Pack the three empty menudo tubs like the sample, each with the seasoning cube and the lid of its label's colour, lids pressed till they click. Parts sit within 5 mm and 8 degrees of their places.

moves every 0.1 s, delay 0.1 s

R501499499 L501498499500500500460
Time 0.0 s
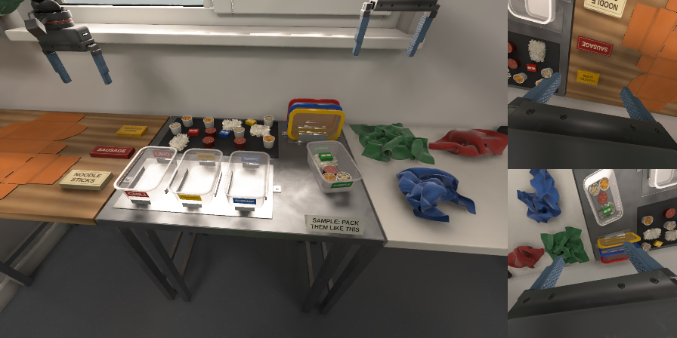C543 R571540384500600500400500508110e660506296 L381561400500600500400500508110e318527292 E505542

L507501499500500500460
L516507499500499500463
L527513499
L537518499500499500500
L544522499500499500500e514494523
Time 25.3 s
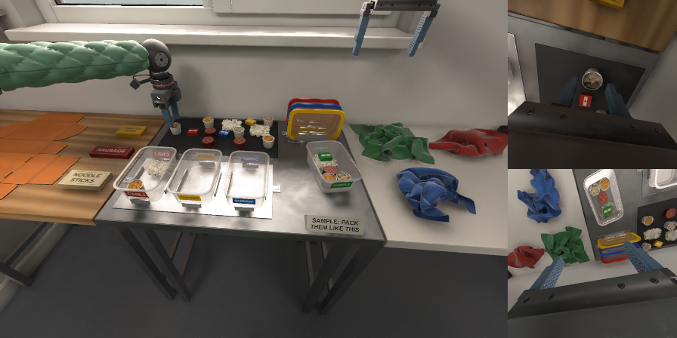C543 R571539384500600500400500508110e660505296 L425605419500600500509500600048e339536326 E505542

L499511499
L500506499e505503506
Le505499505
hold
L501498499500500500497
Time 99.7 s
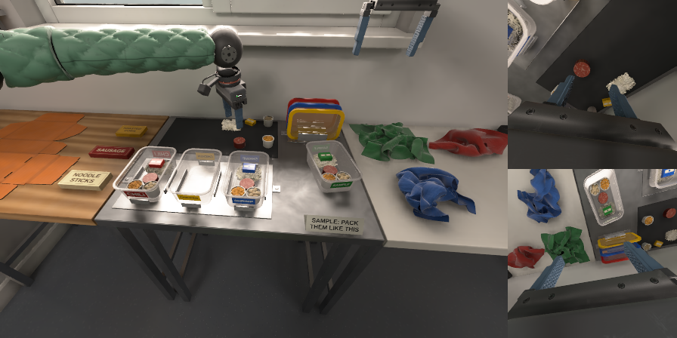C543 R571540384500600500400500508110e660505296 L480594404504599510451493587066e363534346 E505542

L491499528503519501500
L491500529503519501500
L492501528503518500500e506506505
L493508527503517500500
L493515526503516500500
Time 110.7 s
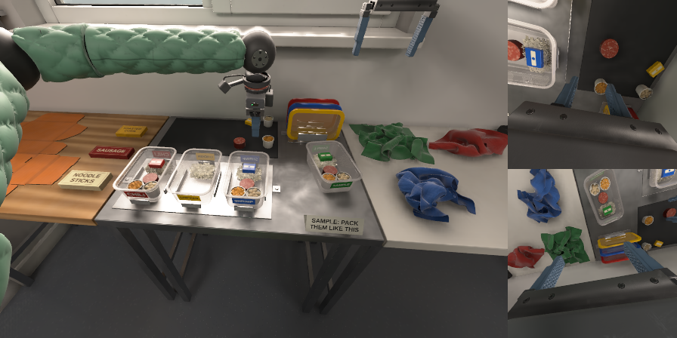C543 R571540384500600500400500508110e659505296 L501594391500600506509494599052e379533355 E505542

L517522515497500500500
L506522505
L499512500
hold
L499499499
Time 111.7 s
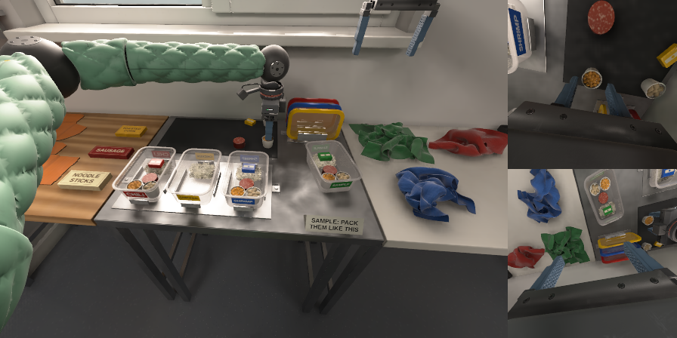C543 R571540384500600500400500508110e659505296 L509604399500600500509500600052e389539360 E505542

hold
hold
hold
L498505499499500500497
L498511498
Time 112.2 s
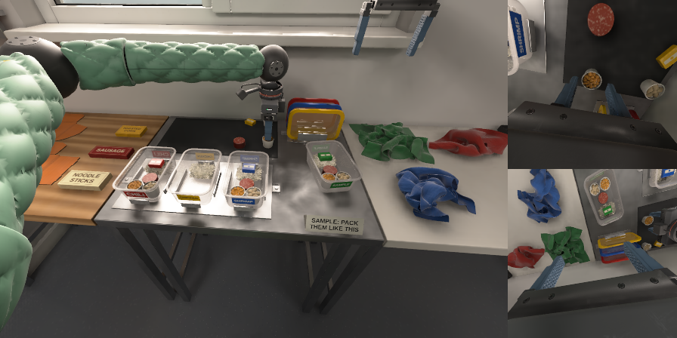C543 R571539384500600500400500508110e659505296 L509604399500600500509500600052e389539360 E505542

L498513498
L498510499
L499506499
hold
hold
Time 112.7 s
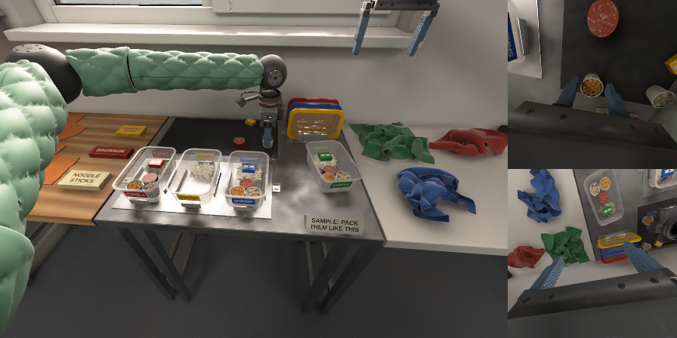C543 R571540384500600500400500508110e659505296 L508610398500600499509501600049e388543360 E505542

L499498499500499500497
hold
hold
L499499499501500499497
hold
L499498499500500500497
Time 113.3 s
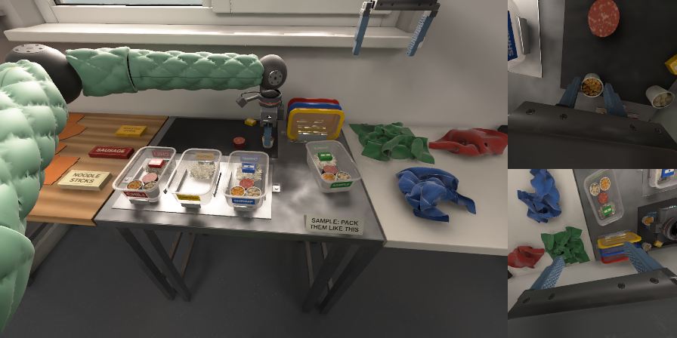C543 R571540384500600500400500508110e659505296 L508610398500600500508500600043e388543360 E505542

L499498499e505500502
L499499499500500500497
hold
L499499499500500500497
hold
hold
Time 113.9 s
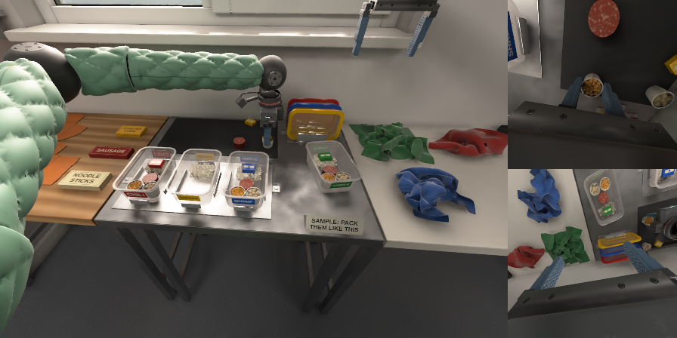C543 R571540384500600500400500508110e659505296 L508610398500600500508500600038e388542360 E505542

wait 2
L499491499
L499482499
L500470499
L498462497e501484498
L489460489
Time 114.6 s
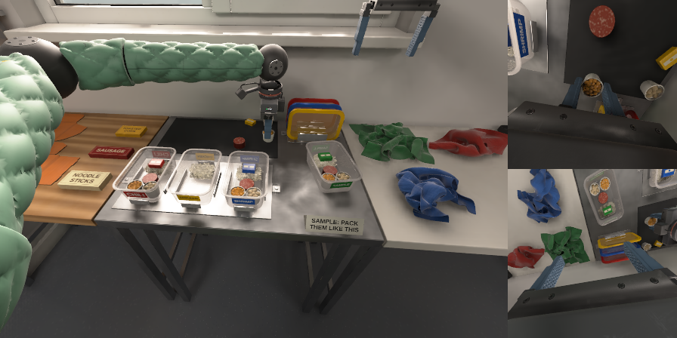C543 R571540383500600500400500508110e659505295 L508601398500600500508500600037e388539359 E505542

L478464479
L467478469
L461490463e463500482
L459499460e459502479
L459500460
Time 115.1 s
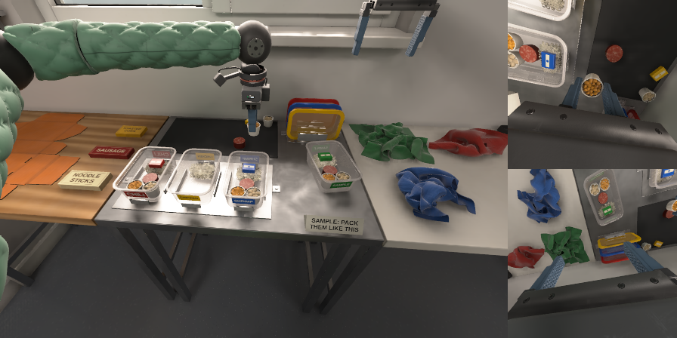C543 R571539384500600500400500508110e659505296 L494589385500600500508500600037e375532352 E505542

L459499459
L458499459
L458499459e460506471
L459499460e461504469
L458499459e460506466
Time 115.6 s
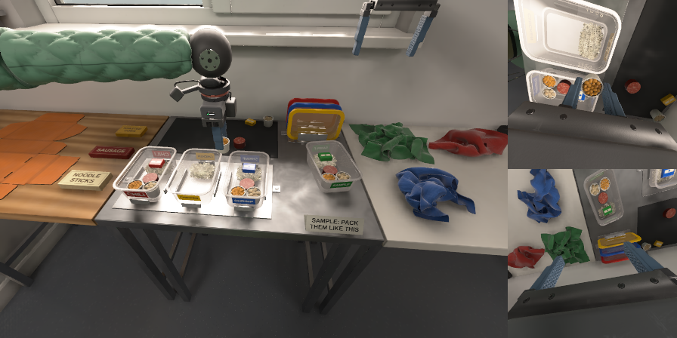C543 R571539384500600500400500508110e660505296 L473589364500600500508500600037e352534338 E505542

L459500459e462509465
L461504462e465511465
L466509466
L479515478
L490519489
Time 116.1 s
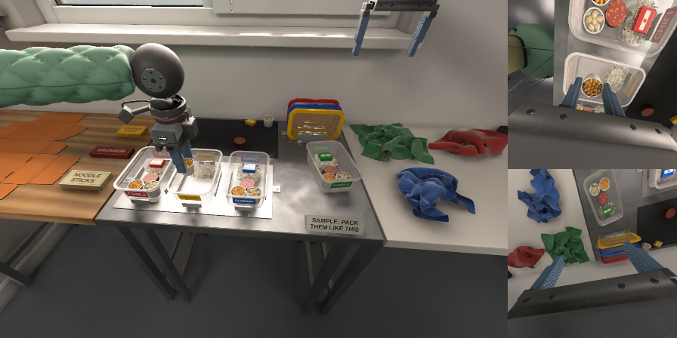C542 R571539384500600500400500508110e660506296 L454592345500600500508500600037e332538319 E505542

L498513497
hold
hold
hold
hold
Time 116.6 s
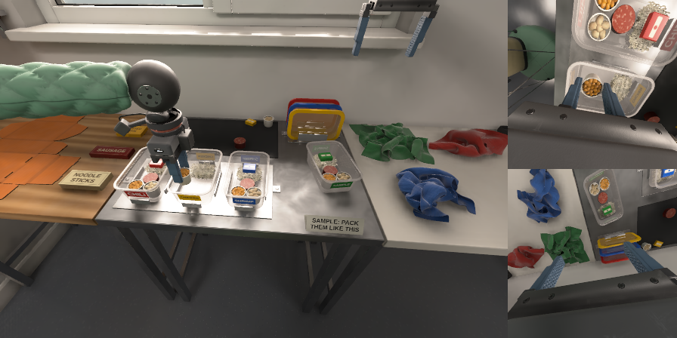C543 R571540384500600500400500508110e660506296 L452597344500600500508500600037e330541316 E505542

hold
L501499499
L502499499
hold
hold
hold
